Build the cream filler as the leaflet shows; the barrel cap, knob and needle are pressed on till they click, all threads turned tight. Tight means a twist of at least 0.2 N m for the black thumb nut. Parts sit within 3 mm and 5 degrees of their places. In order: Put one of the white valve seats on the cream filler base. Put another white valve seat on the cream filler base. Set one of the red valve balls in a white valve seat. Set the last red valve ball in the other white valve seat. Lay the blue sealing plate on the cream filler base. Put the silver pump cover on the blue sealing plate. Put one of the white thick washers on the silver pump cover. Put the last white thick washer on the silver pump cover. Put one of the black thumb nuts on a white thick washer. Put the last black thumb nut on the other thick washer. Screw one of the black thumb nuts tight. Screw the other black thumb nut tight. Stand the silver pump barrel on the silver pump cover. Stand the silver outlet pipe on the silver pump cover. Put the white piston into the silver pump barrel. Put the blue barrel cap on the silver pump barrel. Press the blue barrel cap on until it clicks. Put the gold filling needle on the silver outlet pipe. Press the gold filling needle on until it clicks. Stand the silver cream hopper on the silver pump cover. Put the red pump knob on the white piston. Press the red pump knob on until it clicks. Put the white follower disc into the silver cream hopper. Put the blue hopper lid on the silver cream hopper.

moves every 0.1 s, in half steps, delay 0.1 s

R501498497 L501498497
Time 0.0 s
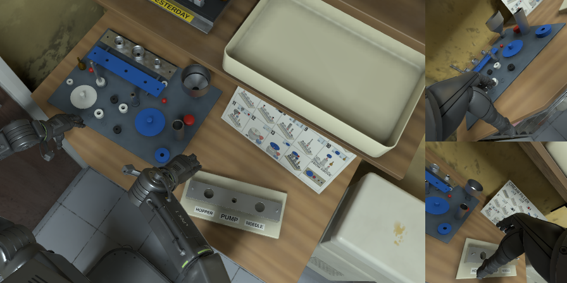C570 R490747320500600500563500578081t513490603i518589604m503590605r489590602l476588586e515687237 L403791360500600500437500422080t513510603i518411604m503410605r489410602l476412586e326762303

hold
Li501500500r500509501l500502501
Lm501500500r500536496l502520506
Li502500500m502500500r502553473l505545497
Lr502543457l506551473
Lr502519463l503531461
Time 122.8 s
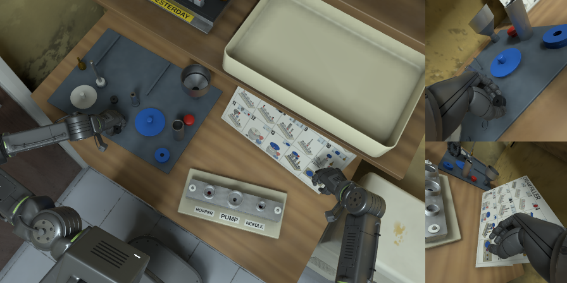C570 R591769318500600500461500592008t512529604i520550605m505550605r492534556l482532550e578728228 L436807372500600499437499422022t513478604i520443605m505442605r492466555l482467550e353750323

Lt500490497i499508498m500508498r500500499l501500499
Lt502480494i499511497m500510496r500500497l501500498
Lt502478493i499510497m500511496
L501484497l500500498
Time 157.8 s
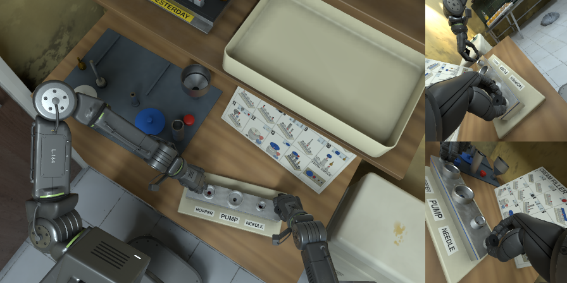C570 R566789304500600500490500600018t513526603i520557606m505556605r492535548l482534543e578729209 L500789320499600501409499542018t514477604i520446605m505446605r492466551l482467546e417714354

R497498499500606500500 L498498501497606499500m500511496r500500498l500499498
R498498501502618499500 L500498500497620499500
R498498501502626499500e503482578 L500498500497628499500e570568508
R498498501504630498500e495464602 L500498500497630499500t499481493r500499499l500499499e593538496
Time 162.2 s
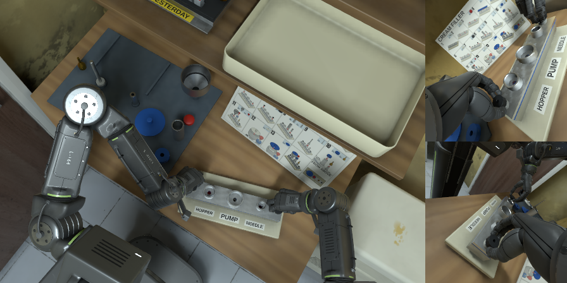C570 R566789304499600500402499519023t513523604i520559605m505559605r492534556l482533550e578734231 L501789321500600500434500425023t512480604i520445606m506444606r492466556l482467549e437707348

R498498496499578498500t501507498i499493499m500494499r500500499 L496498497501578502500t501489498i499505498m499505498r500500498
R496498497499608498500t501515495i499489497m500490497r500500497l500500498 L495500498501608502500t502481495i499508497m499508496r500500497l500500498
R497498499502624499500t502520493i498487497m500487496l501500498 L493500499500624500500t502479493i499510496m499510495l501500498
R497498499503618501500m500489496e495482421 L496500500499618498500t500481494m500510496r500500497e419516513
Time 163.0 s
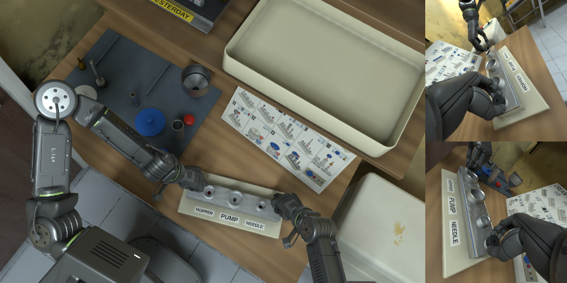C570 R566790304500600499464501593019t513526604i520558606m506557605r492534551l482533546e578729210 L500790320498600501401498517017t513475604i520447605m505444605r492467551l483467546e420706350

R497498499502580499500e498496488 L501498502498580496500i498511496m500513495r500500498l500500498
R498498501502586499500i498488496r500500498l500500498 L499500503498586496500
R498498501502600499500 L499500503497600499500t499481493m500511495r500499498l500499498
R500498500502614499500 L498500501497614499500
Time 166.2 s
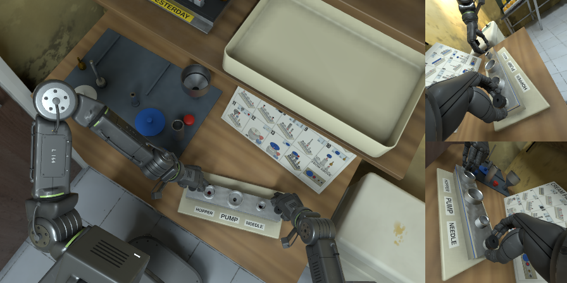C570 R566789304499600500453499588031t513518605i520561605m505562606r492534555l482533549e579733212 L500790320499600500400499504031t513483604i520439605m505439605r492466555l482467550e420707351

R498500501499418498500t500501500m500499500 L497500499500418500500m500501500e532530513
R498498501500392500500t500502499 L497498499501392497500t500499500i500501500e564518502
R498498501500376500500t500508499i500497500m500496499 L500498500501376497500t500492499i500504499m500504499r500500499l500500499
R498498501501392502500t500503500i500498500m500497500e495508593 L502496499503392496500t500498500i500502500m500503500r500500501l500500501e597490478
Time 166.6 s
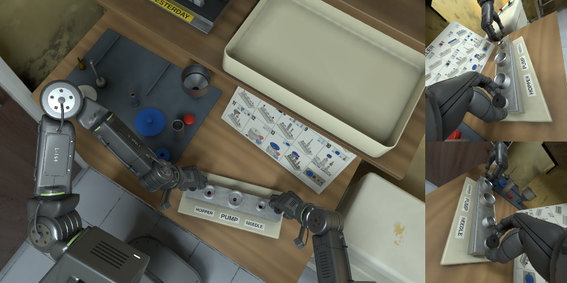C570 R566790304500600499418501558029t513519604i520561605m505561606r492534555l482533550e579736222 L500790320499600500409499459029t513482604i520440605m505440605r492466555l482467550e428710352

R497498499501420502500t500503501i500493501m500495500 L498498496502422499500t500494500i500504500m500505500e581474469
R496498497501460502500t500502500i500501500m500500499e494486539 L498498496502460499500t500502501l500500501
R495498496500494500500t500504500m500501500 L496498497502494499500i500504500m500505500
R498498496501536497500t500504500 L496500497500536500500i500504500m500500499
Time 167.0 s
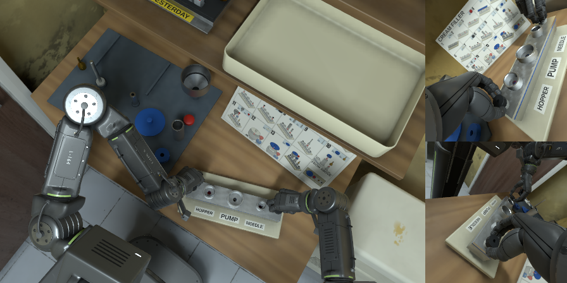C570 R566790304499600500402499520023t513523605i520558606m505558606r492534555l482533550e579735230 L500789321500600500433500425023t512479604i520443605m505444605r492466556l482467551e437708349

R497498499499578498500t500504499i500495499m500497499 L496500497500576500500t501494499i500502500m500503499r500500499l500500499
R497498499499608498500t501511496i499490498m500492497r500500498l501500499 L496500497501608502500t501485496i499505498m500507497r500500498l500500498
R496498497500624500500t502518493i499487498m499488496l501500498e500486410 L495498498500624500500t502478493i499509497m499511496r500500497l501500498
R496496497503618501500t503520492i498488497r500500497 L496498500500620500500t501479493i499510497m499512496l501500498e421514512
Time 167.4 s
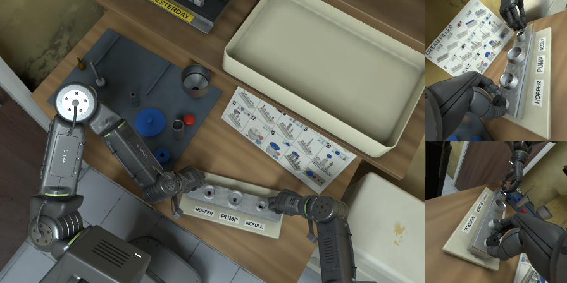C570 R566790304501600499419501558020t512526604i520558605m505558605r492534554l482533549e579733219 L500790320499600500409499459019t514476604i520445605m505444605r492466554l482467549e425708351

R497496499505602502500t504519493i498488497l500500498 L497498499499604498500m500513495r500500497l501500498
R497496499504588500500r499500498l500500498 L497498499498590496500m500513495l500500498
R497496499503580501500r499500498 L498498501498580496500t499482494r500500498l500500498e497482490
R497496499503580501500r500500498l500501498e492464489 L501498502500578496500r500500498l500500498
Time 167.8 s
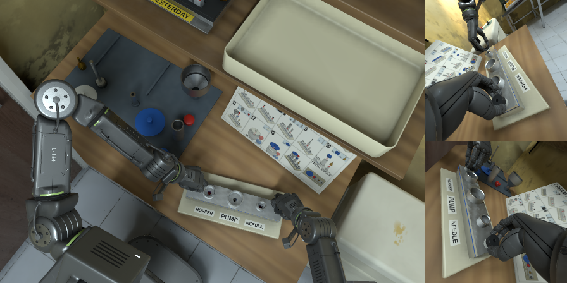C570 R566790304500600500460500591018t512526604i521558605m504556605r492534552l482533547e578731211 L500790320498600500401498512017t514475604i520446605m505444605r492467552l483467547e419708351

R497496499500580500500 L501498502498578496500
R496498500500582500500i498487497r500501498l500501498 L500498500499584498500t499481493r499500498l500499498
R496498502500596500500 L498498501497598499500
R498498501502612499500 L500498500497612499500e534594525
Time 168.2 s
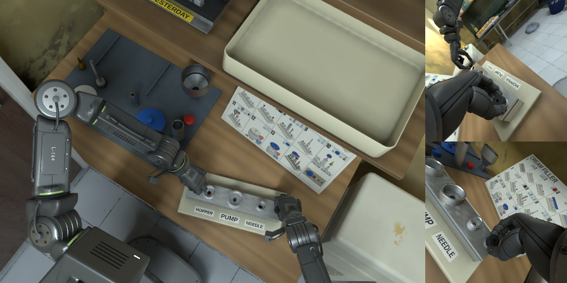C570 R566790304500600499510501599018t512526604i521558605m504556605r492534549l482534544e577725210 L500790321499600501419499559017t514476604i520446605m505445605r492467549l482466544e418720356

R498496501502624499500m501493497r500501498l500501499 L500498500497624499500t498480493r500499499l500499499
R499496503502630499500e495474593 L500498500497630499500e584554505
R499498503502632499500e486458616 L502498499497632499500e599534491
R499498503501626497500e466432629 L502498499497626499500e606496483
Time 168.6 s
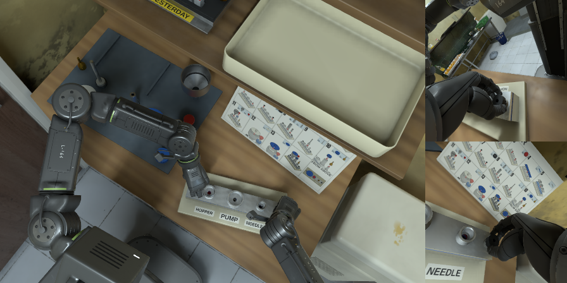C570 R566790304499600499572501570018t512526604i521557606m505555604r492535547l482535543e577721223 L500790321500600501476499597017t514476604i520446605m505445605r492466548l482465543e429730358

R501496502501600497500e458430610 L502498499498600501500t497480493r500499499e590472478
R500496500501568497500e461440580 L501496497498566501500e567464476
R502496499501536497500 L501496497501536502500
Rt507522492i498491497m500494498r500501500
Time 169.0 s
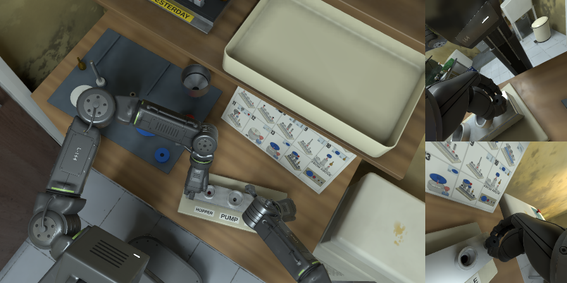C570 R565790304500600501597500523018t510525604i521556605m505555604r492535547l482535543e571711237 L500790321500600499529500596017t514476604i520446605m505445605r492465547l482465543e440726354

hold
hold
hold
R502496499498504501500t503511497i499495499m500497499e495492507 L501498497500502500500t498490497i499504499m500506498
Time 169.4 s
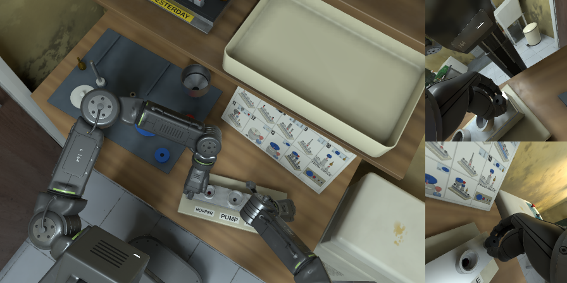C570 R565790304501600500598499520018t511525604i521556605m505555604r492536547l482535543e570711238 L500790321500600500533500594017t514476604i520446605m505445605r492465547l482465543e441726354

Rt499500500i500499500m500501500e493488508 Lt500501500i500501500m500501500
R502498499501492502500t500499500i500501500 L501498497500492500500i500499500m500499500
R500498500501474502500t500499500i500502500m500502500 L501498497500474500500t500501500i500498500m500498500
R499500498501440502500t500500499i500503500m500503500 L499498498502438499500t499501500i500498500m500498500e455490510
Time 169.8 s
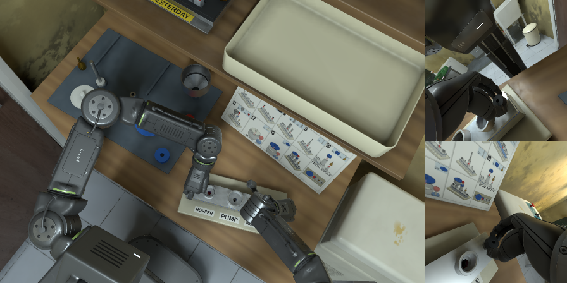C570 R566790304501600500598499521022t511522605i521556605m505556605r492536547l482535543e570710237 L500790321500600500532500595021t515478605i521445605m505444606r492465547l482465543e440726354

R499500498498406501500t500499500i500503500m500503500e535544407 L499498498502406499500t499502500i500498500m500498500
R496500497500384500500t501496500i500503500m500504500r500498502l500499502e547586378 L497498499500384500500t499505500i500495500m500496500r500501503l500500501
R500498496500374500500r500499503e542608369 L496498497500374500500t499504500i499495500l501502503e408480510
R502498495502370499500t501497500i499501500r500498506l501498505e527600384 L499498498500370500500t499502500i499497500r500499504l500502504
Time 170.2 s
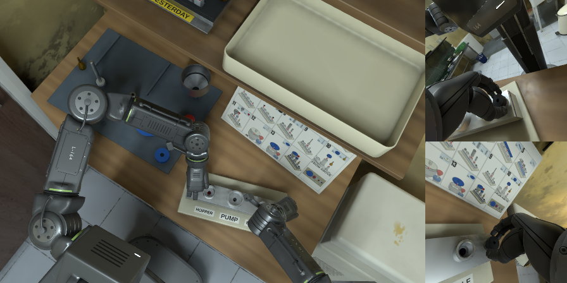C570 R565790304499600499575501567029t511519604i521560605m505560605r492535548l482535544e576720221 L500790321500600501480499598028t514481605i521440605m505440606r492466549l482465544e428722356

R504498495502372499500t501499500l500500503 L499498498499372498500m501499500r500500505
R504496498504382500500t501500500m500500501r500500503l500500503 L497496499498382496500e460428476
R502496499505392502500r500500502 L498496496498394496500r500501503l501500501
R501494502505406502500r500500502l501499502 L498496496498408496500l501500501e544362420
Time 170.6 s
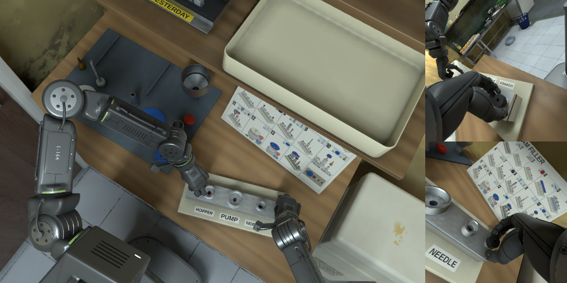C570 R566790304500600498513502599031t512517604i520561605m505561605r492534554l482534548e578728209 L500790321499600502420498561031t513482605i520438605m505439606r492466554l482467547e420710352

R501496502505428502500 L497496495497430499500r500500501l500500501e547388430
R502498499503446501500 L496498493496448500500l500500502e512464476
R500498500503458501500 L497498495497458499500e478534523
R496498502500462500500 L497498499499462498500
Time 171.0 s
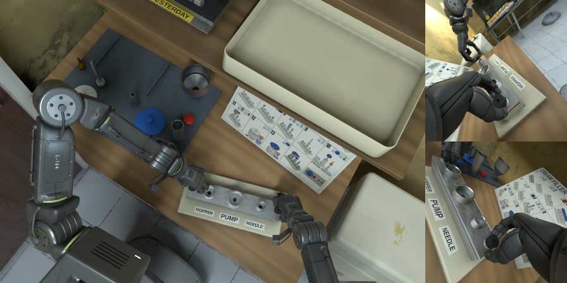C570 R567790304500600500472500596031t513517604i520561605m505561606r492534555l482533550e578730210 L500790320499600500403498525031t513482605i520438605m506439606r492466555l482467549e423699346

R495498503500464500500 L497498504501462497500
R497498499500464500500 L499498503501464497500
R499498498502462499500 L500498500499460498500
R499498498500438500500 L501498497500438500500
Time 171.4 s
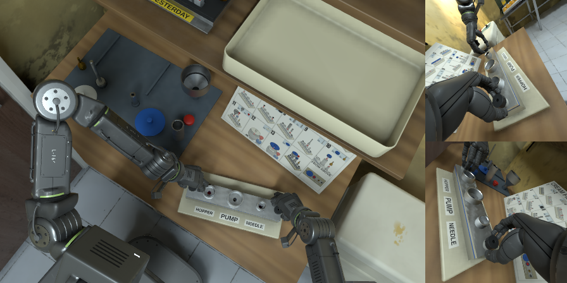C570 R566790304500600500455500589031t513517604i520561605m505561606r492534555l482533550e579732211 L500790321499600500400499506031t513482605i520438605m506439606r492466555l482467550e420705350

R499500498500408500500t500502500i500498500m500498500 L499498498500408500500t500498500i500503500m500503500e541526510
R497500499500384500500t500505499i500497499m500497499 L499498498502384499500t500495499m500503499
R496498502501378502500t500502500i500498500m500498500e499514600 L500498500501378497500t499498500i500502500m500502500e599502486
R496498500501400502500t500504500i500499500m500495500 L499498498501400497500t499496500i500505500m500505500e593486476
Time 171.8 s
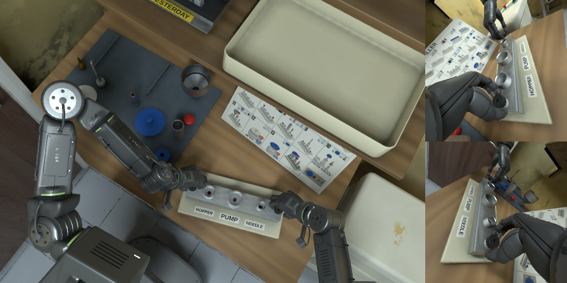C570 R566790304500600499420500561028t513519604i520560605m505560605r492534555l482533550e579735219 L500790320499600499408498462027t513481604i520441605m506441605r492466555l482467550e425710352

R497496499501432502500i500501500m500499500e493494565 L498498496502432499500t500497500i500505500e573472471
R496498497500470500500t500504500i500500499m500501500 L495498496502470499500t500501500i500506500m500506500
R498498496501504497500t500504500i500501500e498486501 L496498497503504501500t501497499i500502499m500502499
R498498496499548498500e503488462 L496500497500548500500t502488497i499505498m499506497r500500499l500500499
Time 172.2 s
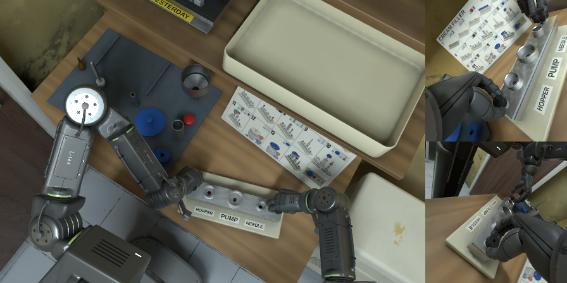C570 R566790304499600500402499519024t513523604i520560605m505559606r492534555l482533550e578734230 L500789321500600500434500425022t512479604i520445606m506444606r492466555l482467550e437707348

R496498497499588498500i500499500m500497499 L496500497500588500500t502480495i499509497m499510496r500500497l500500498
R496498497500616500500t501510497i499495499m500492498r500500498l500500499 L496498497500614500500t502478493i499511497m499511496l501500498
R496498497502624499500t502517494i499491498m499488496l500500498 L496498497500624500500i499512497m500511496l501499498e405520521
R497496499503614501500t503520492i499491498r500500497 L497498499500614500500i498512496r500500498l501499498e430516512
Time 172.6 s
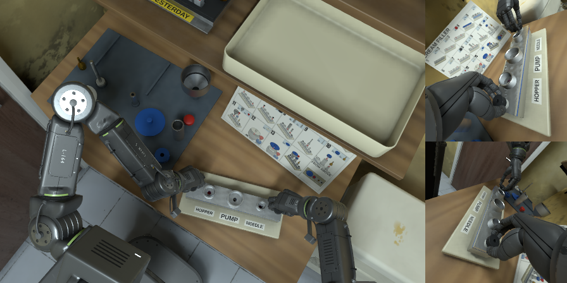C570 R566790304501600499417501555021t512525604i520559605m505558605r492534555l482533550e579733221 L500790320499600500410499456019t513476604i520445605m504445605r492466553l482467548e428708351

R497496499504596503500t503520493i499490498m500489496l501500498 L497498499499598498500m500512495r500500498l500500498
R496496500504584503500r500500498l501500498 L497500499498584496500r500500498l500500498
R496496500503578501500r500500498 L498498501499576498500e498494496
R496496500502578499500r500500498l500500498 L501498502499576498500m501512495r500500498l500500498e485554524
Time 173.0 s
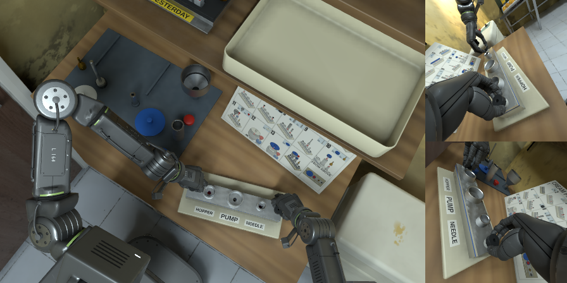C570 R566790304500600499467500595018t512527604i520558605m506556605r492534552l483533547e578729210 L500790320499600500402499520018t512476604i520446605m504445605r492466550l482467545e419706351

R496496500502580499500e498496492 L501498502499580498500
R496496502500588500500i498490497r500500498l500500498 L498498501499590498500
R498498501500604500500 L497498499499606498500t500479493m500510496r499499499l500499499
R498498501502618499500 L497498499497618499500
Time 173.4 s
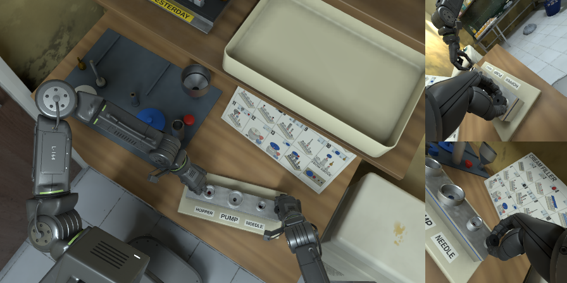C570 R566790304500600499514501599018t511527604i520558605m506556605r492534549l483533544e578728210 L500790321499600501421498562018t514477604i520446605m505446605r492466549l482467544e418722357

R499496503502628499500t504520492r499501499l500501499e502480576 L497498499497628499500e569570511
R499496503504630498500e494466600 L499498498497630499500t498479493r500499499l500499499e590540500
R499496503502632499500e479436624 L499498498497632499500e604516488
R499496503501620497500e463418628 L501498497497620499500e604488479
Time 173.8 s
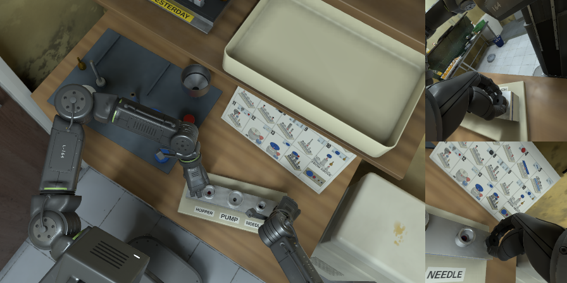C570 R566790304499600500575501566018t512526604i520557605m506555605r491534548l482534543e577723223 L500790321500600501481499598018t513476604i520445605m505445605r491465548l482465543e430731358

R501496502500590496500t504521492i499492498m499492497r500501499l500501499e460422605 L501498497498590501500e584474476
R500496500500558496500t503513496i500495499m499495498l500501500e463440571 L501498497500558500500t499487496i499507498m500506497e560468480
R502496499499532498500t501503500i500499500m500499500r500499500l500499500e473460544 L501498497503532501500t500498500i500501500m500501500
R502496499500512500500t501500500i500501500m501501500r500499501l500499500 L501498497503512501500t500501500i500499500m500499500e519480490
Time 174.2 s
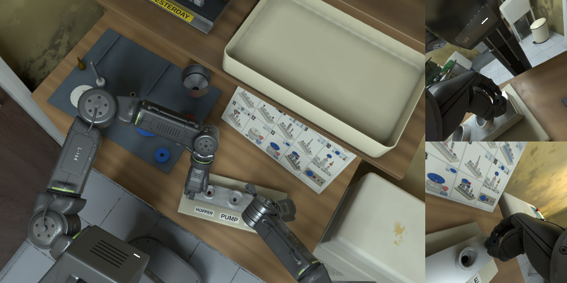C570 R565790304500600500597500522019t511525604i520557605m505555605r492535548l482535543e571712237 L500790321501600499530501595019t513477604i521445605m504445605r492465547l482465543e441727354

R502496499500492500500t501499500i500502500m501502500 L499498498503492501500t499501500i500498500m500498500
R501498497500466500500t501499500i500503500m500503500e503496476 L499500498502466499500t499501500i500498500m500498500
R499500498500430500500t501499499i500504500m500503500 L497500499500430500500t499502500i500498500m500497500e449488511
R497500499498398501500t501499499m500503500e534548401 L497500499500398500500t500504500i499496500m500495500r500500501l500501502
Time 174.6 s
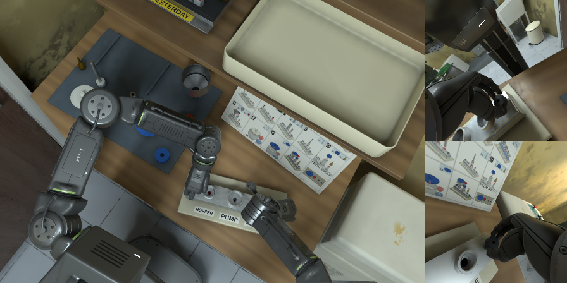C570 R566790304500600501596500530025t511521605i520559605m505558605r492534548l482534543e572711234 L501790321500600500523500597024t513479605i521443605m504443606r492465547l482465543e438725355

R496498497500380500500i499500500e543590376 L496498500500380500500r500501503
R500498496500372500500i500498500e538610371 L497498499500372500500m501498500l500502505e406476506
R503498494502370499500t501497500i500499500r500500503l500500502 L496496497500370500500r500501505l500500503
R504498495504376498500 L496496497499376498500l500500502e440444484
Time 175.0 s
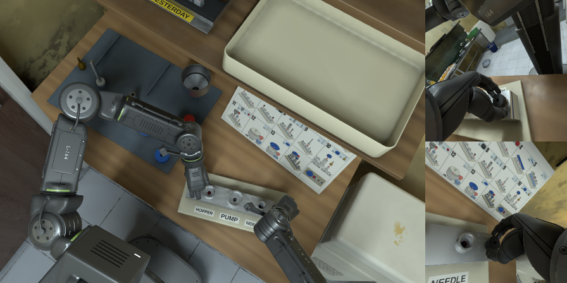C570 R565790304499600499556502583027t512520604i520560605m506560605r492534549l482534543e578725215 L500790321499600501457498590031t513483605i520439605m505439606r492466550l482467546e423719356

R504496498504392500500i500501500l501499505 L498496496498392496500r500500504l501500501e470424473
R503496501504406500500m500501500r500500502 L500496496498408496500r500500502l500500501
R501496502505418502500e503528494 L500498496498420496500r500500502l500500501e551364421
R501496502504436503500r500500502 L496498497497436499500l500500501e552388427
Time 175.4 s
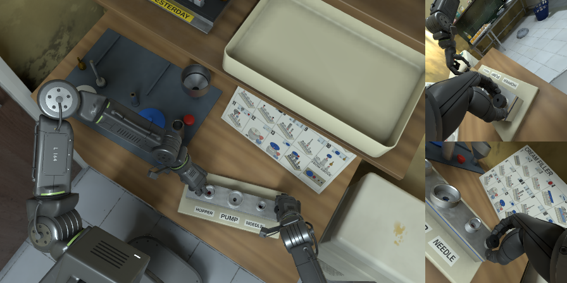C570 R566790304500600499498501600030t512518604i520560605m506561605r492534552l482533548e578728209 L500790321500600501413499549031t513483605i520439605m506439605r492466555l482467548e423703348

R501498497503450501500l500500501 L495498496497452499500l501501502
R499498498502462499500r500500502l500500501 L495498496498462501500
R496498500502466499500t500500501l500500501 L497498499499466498500
R495498503500468500500i500500501r500500502 L497498504499466498500
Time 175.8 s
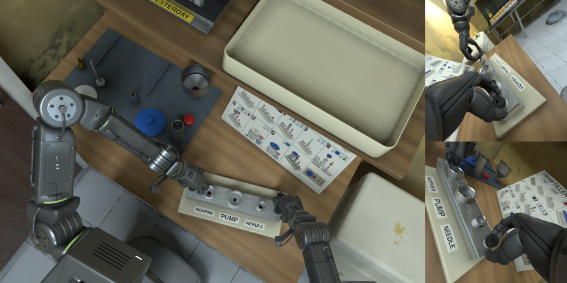C570 R567790304500600501469499595031t512518604i520561605m506561605r492534554l482533549e578732210 L500790320499600500402499522031t513483605i520439605m506439605r492466556l482467550e423700347

R497500499500468500500r500500501 L498498501499468498500
R499498498500468500500 L502498499502468499500
R499500498500468500500 L501498497502468499500
R499498498500448500500 L499498498500446500500
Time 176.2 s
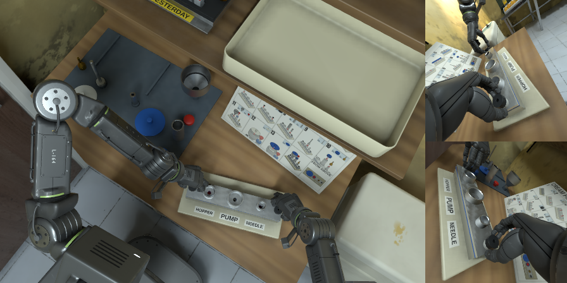C570 R566790304500600501452499588031t512518605i520561606m506561605r492534555l482533550e579733212 L500790320499600500400499504031t513483605i520439605m506439605r492466556l482467550e420706351

R497500499500416500500t500502500i500497500m500499500 L497500499500416500500t500498500i500501500m500502500e533528512
R498498501500390500500t500505499i500497499 L498498501500390500500t500495499i500502499m500502499
R498498501500376500500t500502499e499512602 L500498500501376497500t500499500i500501500m500501500e595504488
R498498501501394502500t500505500i500499500m500495500 L501498497501394497500t500495500i500506500m500505500e596488477
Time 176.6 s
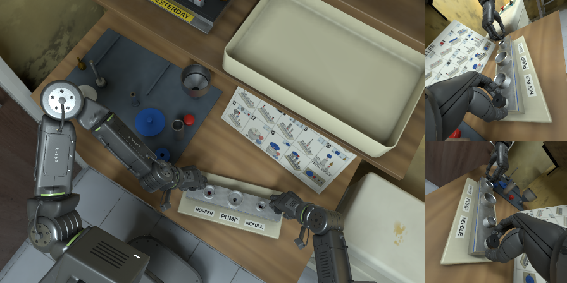C570 R566790304500600500417500556027t512520604i520559605m506561605r492534555l482533550e579736223 L500790321499600499410498457027t513480604i520440605m505441605r492466556l482467550e428710352

R496498500501424502500i501500500m500490500e493496569 L498498496502424499500i500509500e581474469
R496498497500464500500i500499500m499500500e495490537 L498498496502464499500t500498500i500505500m500505500
R498498496499498498500t500504500 L496498497503498501500t500501500i500501500
R498498496499540498500t501506498i499496499m500495498e502488470 L496498497501540502500t501492498i499503499m500504498r500500499
